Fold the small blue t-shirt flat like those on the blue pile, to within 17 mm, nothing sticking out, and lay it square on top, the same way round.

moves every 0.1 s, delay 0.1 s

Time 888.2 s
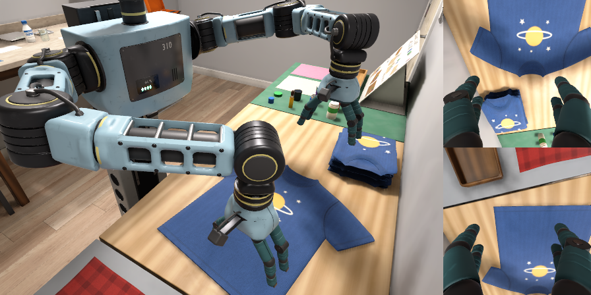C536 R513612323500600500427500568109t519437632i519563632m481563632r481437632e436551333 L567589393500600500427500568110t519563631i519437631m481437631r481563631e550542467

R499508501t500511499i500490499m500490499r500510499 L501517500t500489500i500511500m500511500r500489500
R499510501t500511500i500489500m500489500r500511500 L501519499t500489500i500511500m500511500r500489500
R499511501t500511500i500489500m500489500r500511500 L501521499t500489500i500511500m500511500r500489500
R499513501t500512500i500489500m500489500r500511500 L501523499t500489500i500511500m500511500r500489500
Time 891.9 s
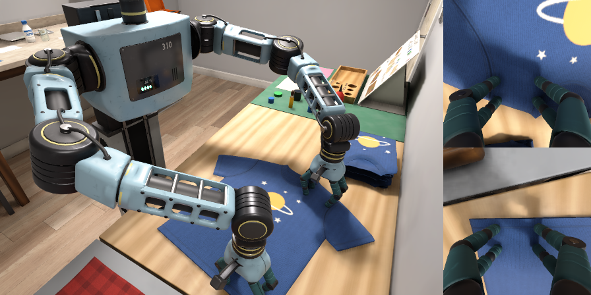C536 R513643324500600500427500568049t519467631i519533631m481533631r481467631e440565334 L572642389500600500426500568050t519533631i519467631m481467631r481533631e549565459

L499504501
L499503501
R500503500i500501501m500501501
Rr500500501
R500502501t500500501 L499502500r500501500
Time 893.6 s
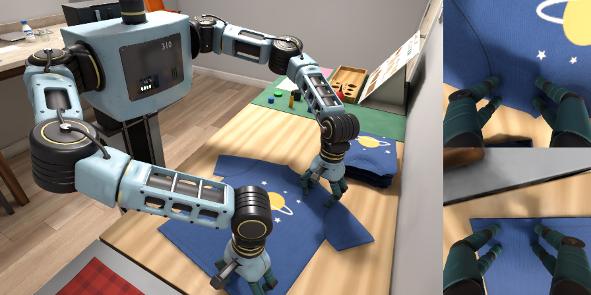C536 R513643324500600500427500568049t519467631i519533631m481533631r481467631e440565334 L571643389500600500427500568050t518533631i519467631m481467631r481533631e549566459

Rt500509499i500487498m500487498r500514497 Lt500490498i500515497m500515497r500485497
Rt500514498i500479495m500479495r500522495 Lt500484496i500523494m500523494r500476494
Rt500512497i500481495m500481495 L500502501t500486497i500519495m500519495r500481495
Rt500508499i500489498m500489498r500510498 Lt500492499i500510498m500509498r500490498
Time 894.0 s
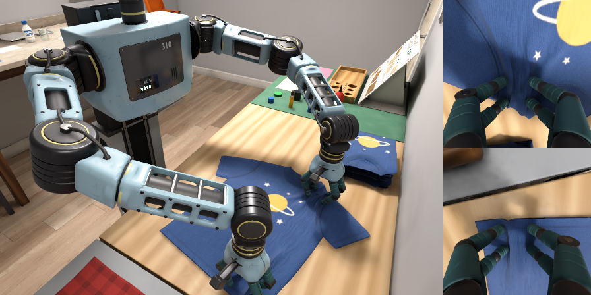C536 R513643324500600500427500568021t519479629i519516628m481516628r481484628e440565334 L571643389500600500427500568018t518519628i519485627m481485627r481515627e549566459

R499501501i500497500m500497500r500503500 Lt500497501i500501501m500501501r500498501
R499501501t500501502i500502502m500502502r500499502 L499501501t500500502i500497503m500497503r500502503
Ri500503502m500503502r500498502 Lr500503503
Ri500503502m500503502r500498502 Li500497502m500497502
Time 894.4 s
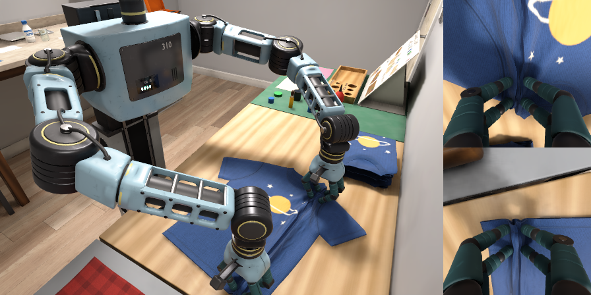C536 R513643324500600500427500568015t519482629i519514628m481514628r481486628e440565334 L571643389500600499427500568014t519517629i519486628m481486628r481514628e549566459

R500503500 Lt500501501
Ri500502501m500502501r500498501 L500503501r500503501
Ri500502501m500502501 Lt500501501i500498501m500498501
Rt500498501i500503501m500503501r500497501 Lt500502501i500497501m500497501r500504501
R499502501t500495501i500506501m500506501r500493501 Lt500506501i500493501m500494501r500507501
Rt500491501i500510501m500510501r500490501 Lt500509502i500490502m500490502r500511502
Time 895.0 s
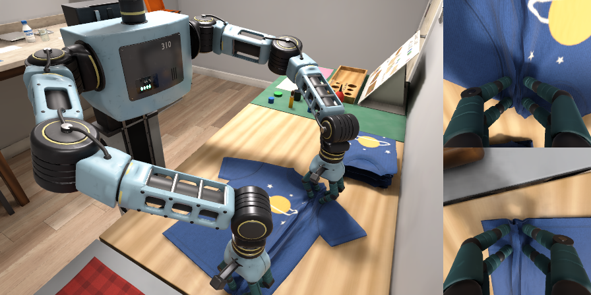C536 R513643324500600500427500568017t519483630i519516630m481516630r481484630e440565335 L571643389500600499427500568016t519517630i519484630m481484630r481515629e549566459

Rt500491501i500510501m500510501r500489501 Lt500510501i500490501m500489501r500511501
Rt500492501i500510501m500510501r500490501 L499503501t500509501i500490501m500490501r500510501
Rt500493501i500508501m500508501r500492501 L499503501t500508501i500492501m500491501r500509501
Ri500507501m500507501r500493501 Lt500506501i500493501r500507501
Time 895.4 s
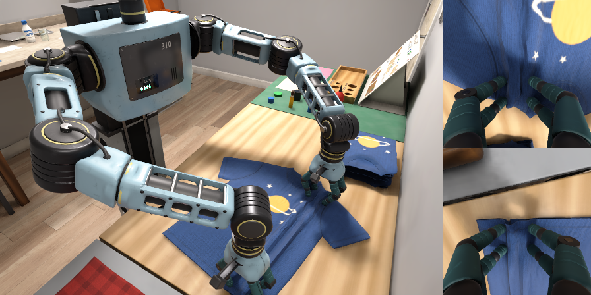C536 R512643324500600500427500568034t519475631i519525630m481525630r481475630e440565335 L571643389500600499426500568034t519525631i519475631m481475631r481525630e549566459

Rm500505501 Lt500505501m500495501r500506501
Rt500503500i500496500m500496500r500504500 Lt500497499i500505499m500505499r500496499
Rt500513497i500481496m500481496r500519496 Lt500488497i500519495m500518495r500482496
Rt500522493i500468488m500468488r500532488 L500502500t500479493i500531488m500531488r500469489
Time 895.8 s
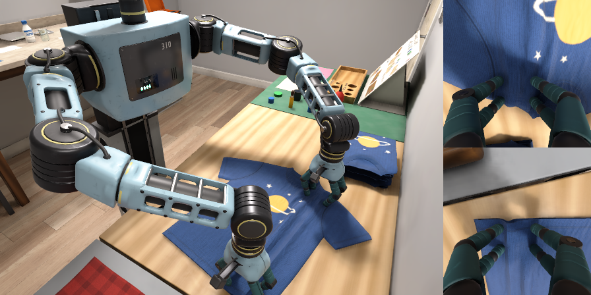C536 R513643324500600500427500568037t519473631i519527631m481527631r481473631e440565334 L571643389500600499426500568037t519527631i519473631m481473631r481527630e549566459

R500502500t500523491i500467485m500467485r500534485 L500502500t500478492i500532486m500532486r500468486
Rt500514495i500480491m500480491r500520491 Lt500486495i500520491m500520491r500480491
R499499501t500506500i500494499m500492498r500509498 L499500501t500495500i500505500m500508498r500491498
R498501501t500502501i500499501m500497500r500504500 L499501502t500498502i500500502m500503501r500496500
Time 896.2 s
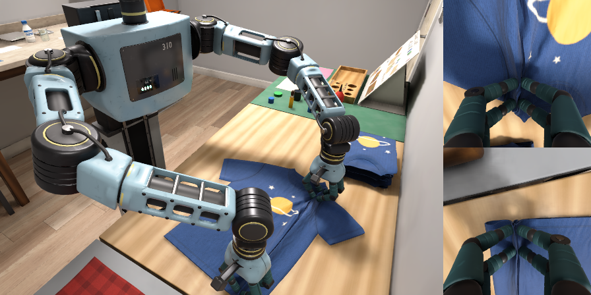C536 R513643323500600500427500568002t519488627i519507625m481509626r481491626e440566335 L572643389500600500427500568000t519511626i519495624m481492625r481509626e549566459

Rt500501501i500501502m500499501r500501501 Lt500500502i500498503m500501502r500499501
Rt500500501i500502502m500500501r500499501 L499502501t500501502i500497503m500500502r500501502
Rt500499501i500503502m500502502r500498501 Li500497503m500498502r500502502
Ri500503502m500503502r500497502 L499503501t500502502i500497502r500502502
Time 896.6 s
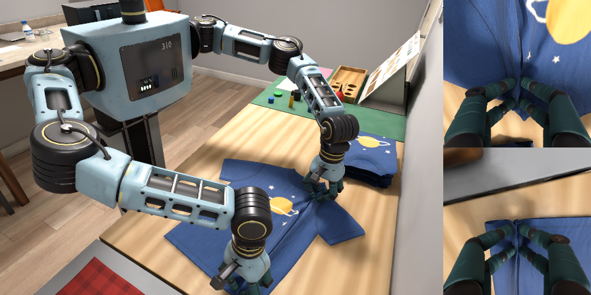C536 R513643324500600500427500568006t519488629i519510628m481511629r481489629e440565334 L571643389500600499427500568004t519511629i519491629m481490629r481510629e549566459

Rt500498502i500503502 Li500497502m500497502
R500504500i500504502m500503502r500497502 Lt500503501i500497501r500503501
R500504500t500495502i500506502m500506502r500494502 Lt500506502i500494502m500494502r500506502
R500503500t500492502i500509502m500508502r500492502 L500503501t500509502i500490502m500491502r500510502
Rt500491502i500509502m500509502r500491502 Lt500509502i500490502m500490502r500510502
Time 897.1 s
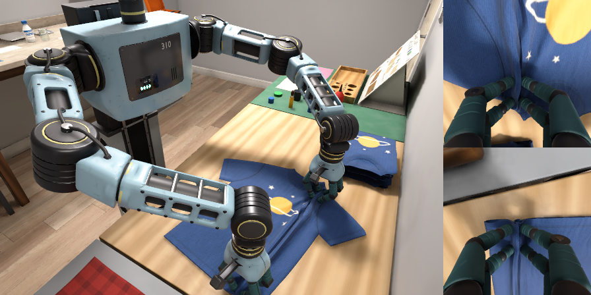C536 R513643324500600500427500568009t519487630i519513630m481513630r481487630e440565335 L571643389500600499427501568008t519513630i519489629m481489629r481511629e549566459

Rt500492501i500509501m500509501r500491501 Lt500509502i500490502m500490502r500510502
Rt500493501i500508501m500508501r500492501 Lt500508501i500491501m500491501r500509501
R499503500t500494501i500507501m500507501r500493501 L499503500t500507501m500492501r500508502
Rt500495501r500494501 Lt500506501i500494501m500493501r500507502
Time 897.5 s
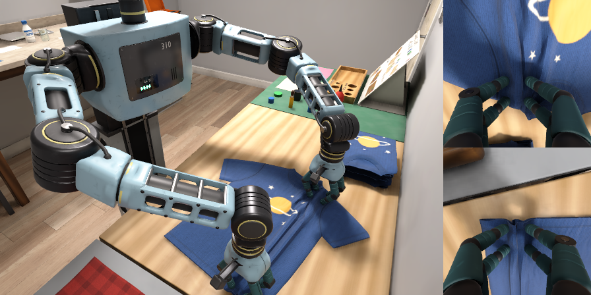C536 R513643324500600500427500568024t519480631i519520630m481520630r481480630e440565335 L572643389500600499426500568024t519520631i519480631m481480631r481520630e549566459

Rt500502499i500496499m500496499r500504499 Lt500498499i500504499m500504499r500497499
Rt500511497i500483495m500483495r500517495 L499503501t500488496i500518494m500518494r500484494
Rt500520493i500471488m500471488r500529488 Lt500478492i500531486m500532486r500470487
R499502501t500522490i500469483m500469483r500531483 Lt500476489i500535480m500535480r500466481
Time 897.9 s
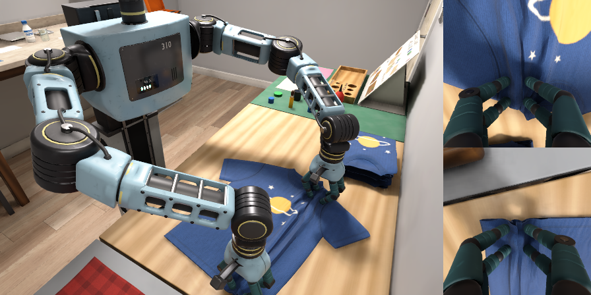C536 R513643323500600500427500568012t519485629i519513628m481513628r481487629e440565335 L571643389500600500427500568012t519515629i519487628m481487628r481513628e549566459

Rt500516493i500478488m500478488r500523488 Lt500482492i500525485m500526485r500474485
Rt500510496i500486494m500485493r500516493 L499500501t500488495i500518491m500520490r500480490
R499501501t500507498i500491497m500490496r500511496 L499501501t500492498i500513495m500515494r500485494
R499502501t500504500i500495499m500494499r500507498 Lt500495499i500509497m500511496r500490496
Rt500502500i500498500m500497500r500503499 L499502501t500497500i500504499m500506498r500494498
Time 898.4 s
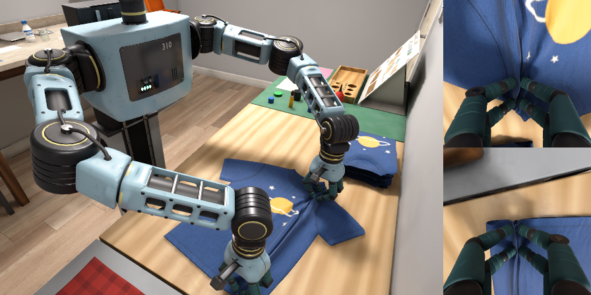C536 R513643324500600500427500568002t519489628i519508627m481509627r481491628e440565334 L571643389500600500427500568000t519510628i519493627m481492628r481509628e549566459

Rt500501501i500500501m500499501r500501501 L500503501t500499500i500502500m500503499r500497499
Rt500500501i500501501m500500501r500500501 Lt500500501i500499501m500501500r500499500
Ri500502501m500502501r500499501 Lt500501501i500498501m500499501r500501501
Rt500499501r500499501 Lt500502501i500498501
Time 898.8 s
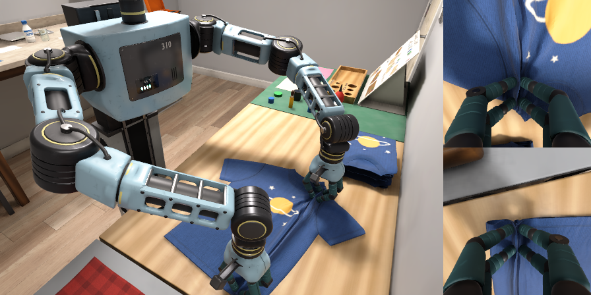C536 R513643324500600500427500568004t519489629i519510629m481509629r481491629e440565334 L571643389500600499427500568001t519510629i519492628m481491628r481509628e549566459

Rt500498501i500503501m500503501r500497501 Lt500503502i500496502m500497502r500503502
Rt500499501i500501501m500500501r500500501 L499503501t500502501i500499501m500499501r500501501
Rt500503499i500494498m500494498r500506498 Lt500496499i500507498m500508498r500493498
Rt500507497i500488495m500488495r500512495 Lt500491496i500516493m500516493r500485493
Rt500507497m500488495r500512495 Lm500515493
Rt500512495i500482492m500481491r500519491 Lt500486494i500521488m500522488r500478488
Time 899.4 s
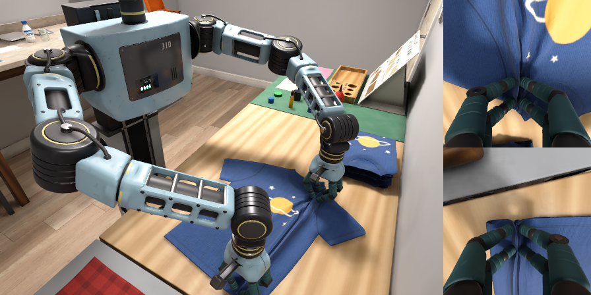C536 R513643324500600500427500568003t519489629i519509629m481509629r481491629e440565335 L571643389500600499427500568001t519509629i519492628m481492629r481509629e549566459

Rt500517491i500476486m500475485r500525485 Lt500485492i500523486m500524486r500476486
R499502501t500522487i500469479m500468478r500532477 L500502501t500479488i500531479m500531478r500468478
Rt500524486i500468477m500467476r500534475 Lt500478487i500532477m500533476r500466476
R499503500i500467476m500466475 L500503501i500533476m500533475
Rr500534474
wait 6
R499499500500500500500 L500499500
R499495500 L500495500
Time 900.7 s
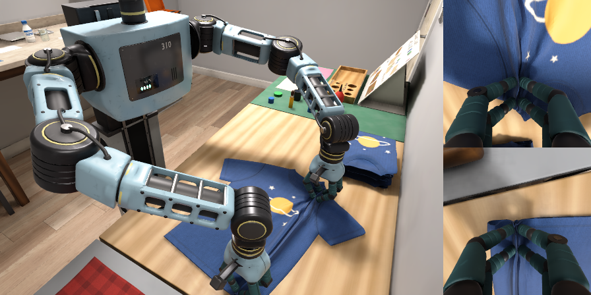C536 R513643324500600500427500568001t518490629i519508628m481508629r481492629e440566335 L571643389500600500427500568000t519509629i519493628m481492629r481509629e549566459

R500490500499500499500 L500490500499500499500
R500485500 L500485500r500466475
R499481501499500498500 L500481501499500498500
R499479500499500498500 L500479501499500498500
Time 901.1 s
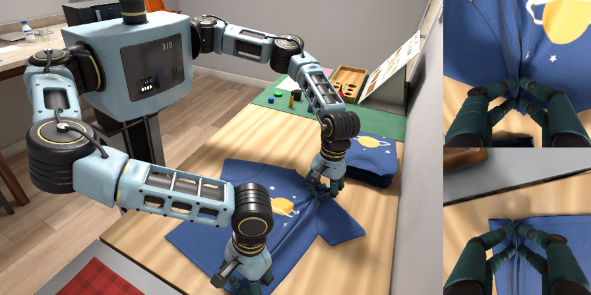C536 R513640323501600499427501568001t518490629i519508628m481508629r481492629e439564334 L572639388501600499427502568000t518509629i519493628m481492629r481509629e550564460

R499479500 L500479501499500498500
R500479499498499499500 L500478500
R500479500498499499500 L500479500498500499500
R500478499498500498500 L501478500498500499500m500534475
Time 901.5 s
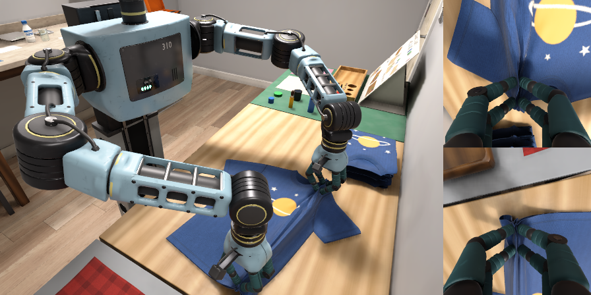C536 R513634323503600498426503568001t518490629i519508628m481508629r481492629e437561333 L572634388503600498427503568000t518509629i519493628m481492629r481509629e550561462

R500479500 L501480501
R500481500499500498500 L500481501499500498500
R500483500 L500483500
R500486500499500499500 L500486500
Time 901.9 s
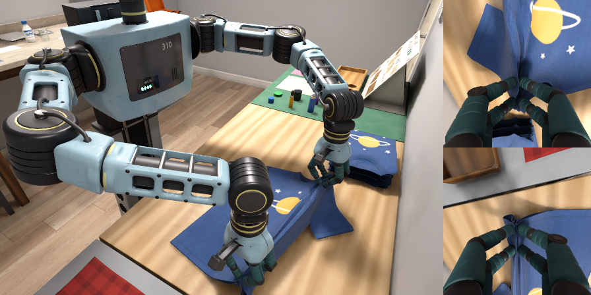C536 R513628323505600496426506567001t518490629i519507628m481508629r481492629e436558332 L573628388504600496427506568000t518509629i519493628m481492629r481509629e551559463

R499490500 L499490500
hold
L499497501
hold
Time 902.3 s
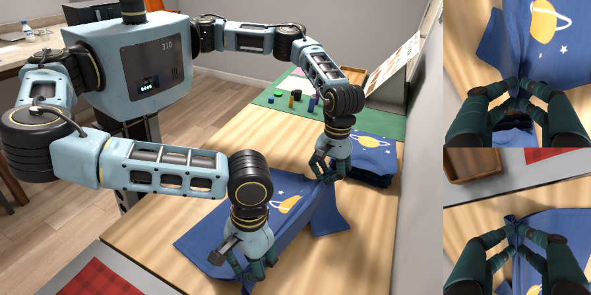C536 R513625322505600496427507568001t518490629i519507628m481508629r481492629e435557332 L573625388505600496427506568000t518509629i519493628m481492629r481509629e551557464

hold
R500493501498500499500 L500493501498500498500
R501486501497500497500 L501486501496500497500
R501480500496500496500 L501480500495500495500
R501478500495500495500 L501478500495500495500
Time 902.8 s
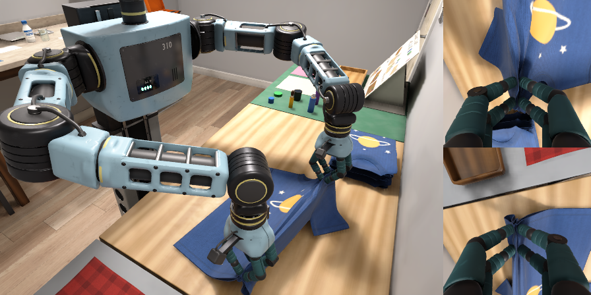C536 R514623322506600495427508567001t518490629i519507628m481508629r481492629e434556331 L573623388506600495427508567000t518509629i519493628m481492629r481509629e552556465

R502476498495500495500r500535474 L502477499495500495500
R502476497495500494500 L502476498494500494500
R503474497494500494500 L503474497494500494500
R504473497494500493500 L504472497494500493500
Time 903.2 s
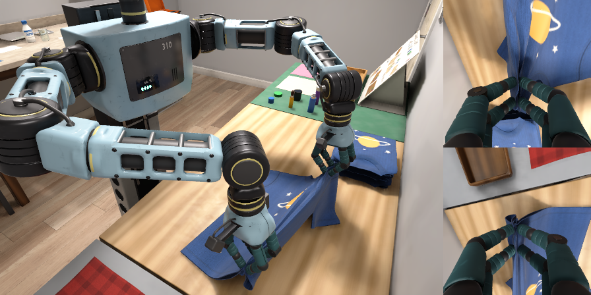C536 R515616322511599489427516567001t518490629i519507628m481508629r481492629e432553331 L574616387512599489427516567000t518509629i519493628m481492629r481508629e552553468

R504471497493500493500 L504471497493500493500
R505470496493500492500 L505470496493500492500
R505469495493500492500 L505470495492500492500
R506469494492500491500 L506469494492500492500
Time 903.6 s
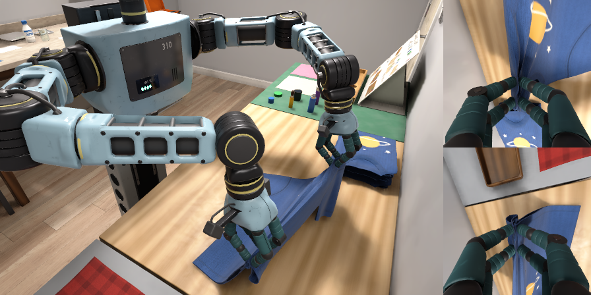C536 R517607320520596482429527565001t518490629i519507628m481507629r481492629e428549330 L576606385520596481429528565000t518509629i519493628m481492629r481508629e553549472

R507468494492500491500 L507468494492500492500
R507468493491500491500 L507468494492500491500
R508467493492500491500e496487501 L508467494492500491500
R508467492491500491500 L508467493491500490500
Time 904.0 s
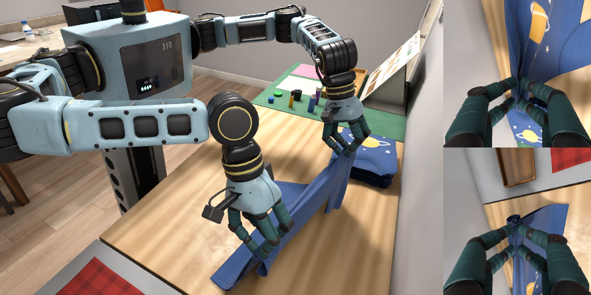C536 R519598318528593475432538563001t518490629i519507628m481507629r481491629e427547330 L578598383527593474432538563000t518509629i519493628m481492629r481508629e553546474

R509466491491500490500 L509466492491500490500
R510466491491500490500t500525485 L510467491491500490500
R511467490491500490500 L511466490491500490500t500477486
R512467489491500490500 L512466489491500490500
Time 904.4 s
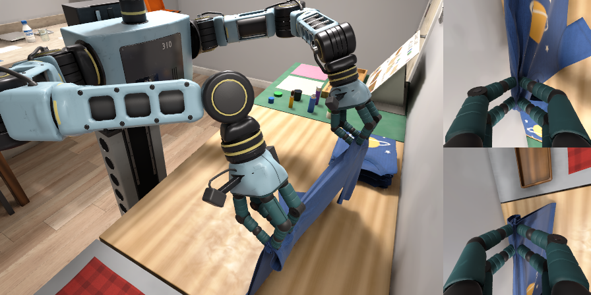C536 R522586314538586465437551558001t518489630i519507628m481507629r481492629e425542330 L581586380538586465437552558000t518509629i519493628m481492629r481508629e552542476

R513467488490500490500 L513467488491500490500
R513468488490500490500 L513468488491500490500r500467476e497490498
R513470488491500490500 L513470488490500490500m500535474
R514471487491500490500 L514471488491500490500
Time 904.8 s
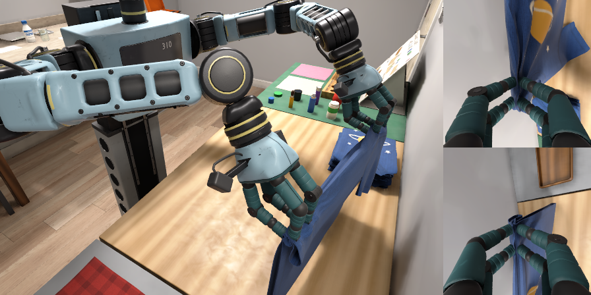C536 R527576310546578457443563552001t518489630i519507628m481507629r481491629e425540331 L586576376546578457443563553000t518509629i519493628m481491629r481508628e552540476

R514473487491500490500 L514472487491500491500
R515474487492500491500 L515474487492500491500
R515476486492500491500 L515476486492500491500
R515478486492500492500 L515478486492500492500
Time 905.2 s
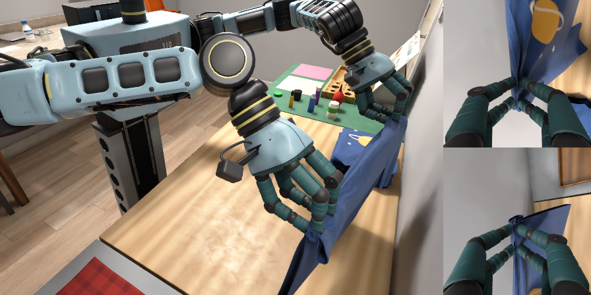C536 R531569306553570452449572547001t518489630i519507628m481507629r481491629e426540331 L590569372553570451449572547000t518509629i519493628m481491630r481507628e551538475

R515480486493500492500 L515480486493500492500
R515481486493500493500 L515481486493500492500
R515483486494500493500 L515483486494500493500
R515484487494500493500 L515484487494500493500
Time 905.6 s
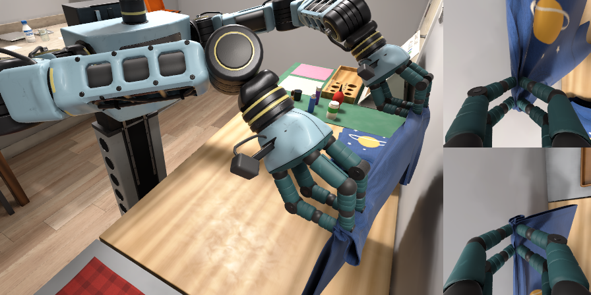C536 R537562302558562447455579542001t518489630i519506628m481507629r481491629e428539332 L595562367558561446455579541000t518509628i519493628m481491630r481507628e551538472

R514486487494500494500 L514486487494500494500
R513488488495500494500 L513487488495500494500
R512489489495500495500 L512489489495500495500
R510491490496500496500 L511491490496500496500
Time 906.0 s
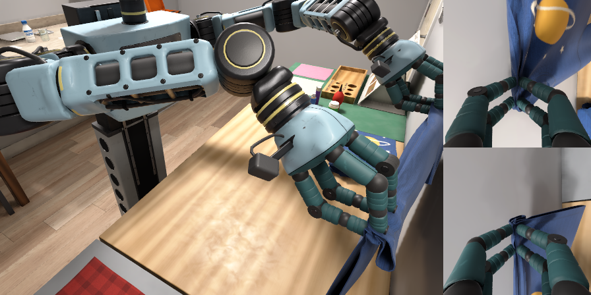C536 R542558297562554443460584537001t518489630i519506628m481507628r481491629e431539333 L600557363562554443460584537000t518509628i519493629m481491630r481507628e550538469

R507493493497500497500 L507493494497500497500
hold
hold
hold
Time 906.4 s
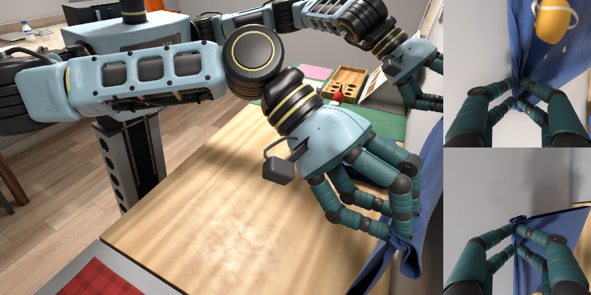C536 R545555294564551442463586534001t518489630i519506627m481507628r481491629e434539334 L603555360564550441463587534000t518509628i519493629m481491630r481507628e549538466

hold
R499499501
L500500501
hold
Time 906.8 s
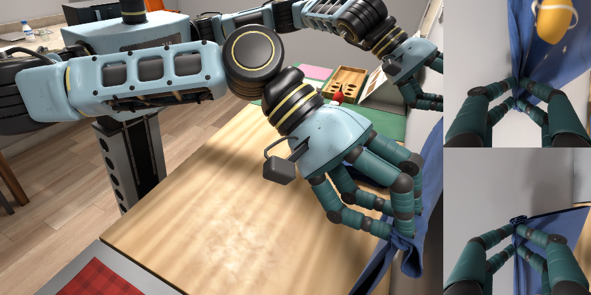C536 R545555294564550442463587534001t518489630i519506627m481507628r481491629e434539334 L603555360564550441463587534000t518509628i519493629m481491630r481507628e549538466

hold
hold
hold
hold
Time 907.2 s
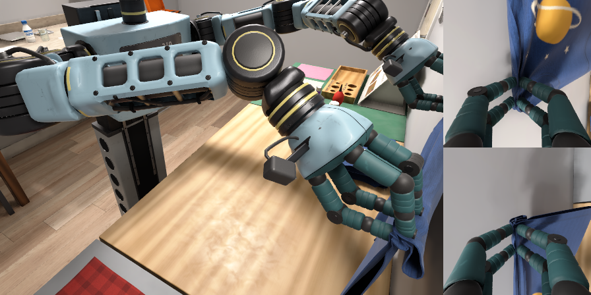C536 R545555294564550442463587534001t518489630i519506627m481507628r481491629e434539334 L604555360564550441463587534000t518509628i519493629m481491630r481507628e549538466

hold
hold
hold
hold
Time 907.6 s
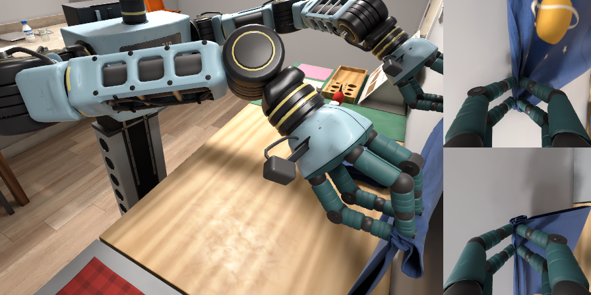C536 R545555294564550442463587534001t518489630i519506627m481507628r481491629e434539334 L604555360564550441463587534000t518509628i519493629m481491630r481507628e549538466

hold
hold
hold
hold
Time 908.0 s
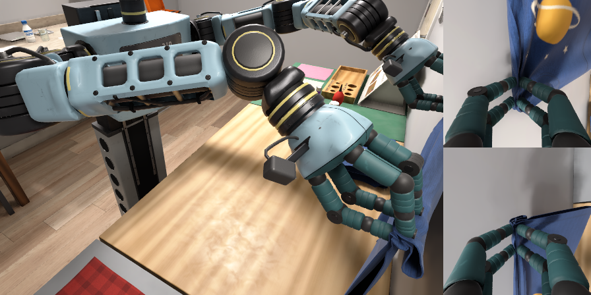C536 R545555294564550442463587534001t518489630i519506627m481507628r481491629e434539334 L604555360564550441463587534000t518509628i519493629m481491630r481507628e549538466

R496502503e499499500 L496503503501500501500
R492505506501500501500e496498499 L493507505
R489509509502500502500 L490510508502500502500
R487511511502500503500 L488511511503500503500
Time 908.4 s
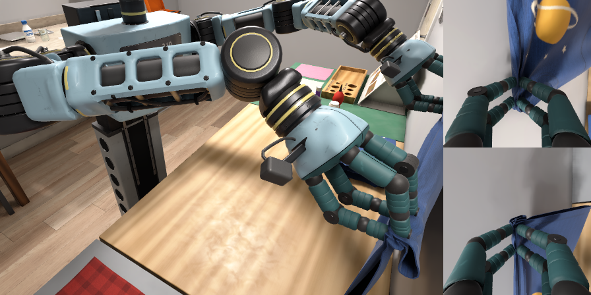C536 R544556295564551442463586534001t518489630i519506627m481507628r481491629e433539333 L603556360563551442463586534000t518509628i519493629m481491630r481507628e549538466

R487512513502500503500 L487512513503500503500
R486513513503500503500 L486513514503500503500
R485514514503500503500 L485514514503500503500
R484515514503500504500 L484515515503500504500
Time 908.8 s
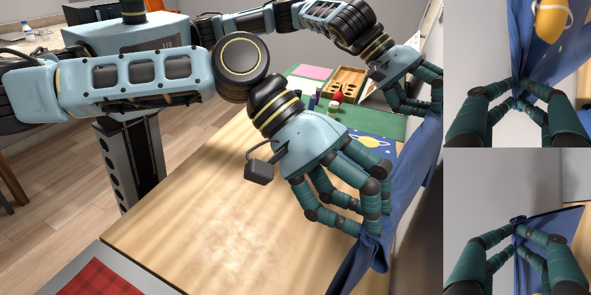C536 R540560298562554443460584537001t518489630i519506627m481507628r481491629e430539332 L599560364562554443460584537000t518509628i519493629m481491630r481507628e550539470

R483516515503500504500 L483516515503500504500
R483517515504500504500 L483517516503500504500
R482518516504500504500 L482518516504500504500
R482520517504500504500 L482519517504500504500
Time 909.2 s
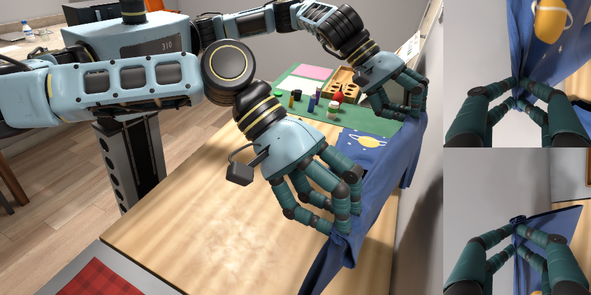C536 R535566303560558445457581539001t518489630i519506628m481507629r481491629e426540331 L594566368560558445457581539000t518509628i519493628m481491630r481507628e551540474

R481521517503500503500 L481520517504500504500
R481521518503500504500 L481521518504500504500
R480521518503500504500 L481522518503500504500
R480522519504500504500 L481522519503500504500
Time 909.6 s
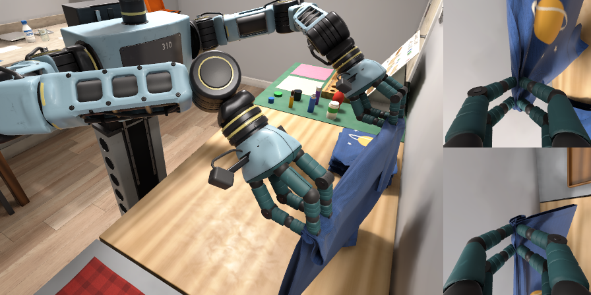C536 R529572308558562447454578542001t518489630i519506628m481507629r481491629e422542330 L588572373557563447454578543000t518509628i519493628m481491630r481507628e552541479

R480523519504500504500e490503498 L480523519504500504500
R480524519504500504500 L479524519504500504500
R479524519504500504500 L479524520504500504500
R479524519504500504500 L479525520504500504500e501503512
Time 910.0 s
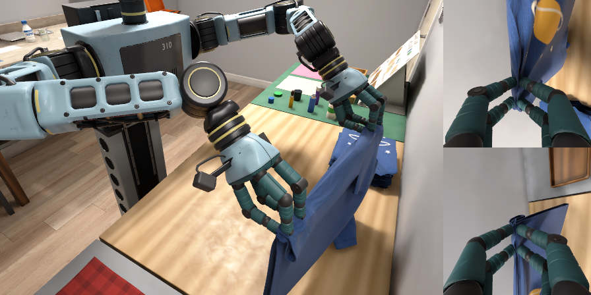C536 R523580314555567450451574545001t518489630i519506628m481507629r481491629e418543329 L582580379555567450451574545000t518509628i519493628m481491630r481507628e553543483

R478525519504500504500 L479525520504500504500
R479526520504500505500 L479525520504500504500
R478526520504500505500 L478526520504500505500
R478526520504500505500 L478526520504500505500
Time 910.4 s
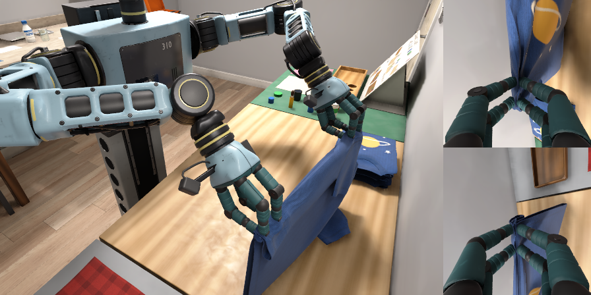C536 R516589320551572453447570548001t518489630i519507628m481507629r481491629e413546328 L575589386551572453447570548000t518509628i519493628m481491630r481507628e553545488

R478526520504500504500 L479526520504500505500
R478526520504500504500 L479526520504500504500
R478527520504501504500 L478526520504500504500
R478527520504500505500 L478527521505500504500
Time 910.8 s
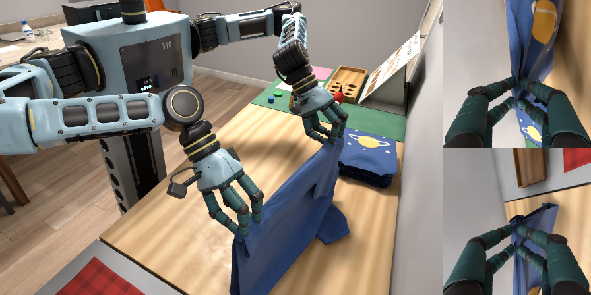C536 R510596326549575455445566551001t518489630i519507628m481507629r481491629e411548327 L569596391548575455444566551000t518509628i519493628m481491630r481507628e554546491

R479527520504500505500 L478527521505500505500
R479527520504500505500e494505499 L479527520504500505500
R479526520504500505500e494505499 L479527520504500505500
R479526520504500505500e494505499 L479526520504500504500
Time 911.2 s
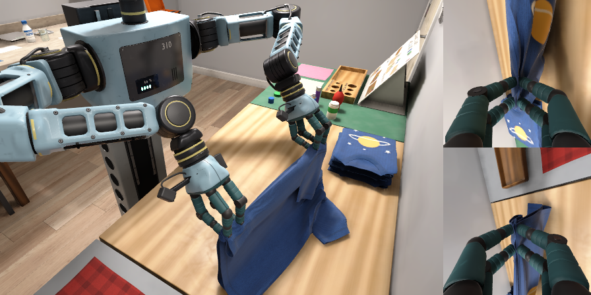C536 R504605332545579458442561554001t518489630i519507628m481507629r481491629e408550327 L562605397545579459442561554000t518509629i519493628m481491630r481507629e554549494

R479526520504500504500e497507500 L479526520504500504500
R479526519504500504500 L479526519504500504500
R479526519504500504500 L479526519504500505500
R480526518504500505500 L480526519504500505500
